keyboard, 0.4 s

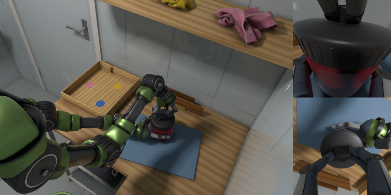R 125 923 730, -2 100 0, -99 -2 -10, 34, tips 0 -27 145, 12 24 146, -12 26 147. L 125 1019 731, 89 24 40, 41 0 -91, 119, tips 0 70 147, 12 -66 147, -12 -66 147. Base. Camera 1071, 3 74 68, 100 -5 0

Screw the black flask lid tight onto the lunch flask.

R> w1 q25 x2 L> x15
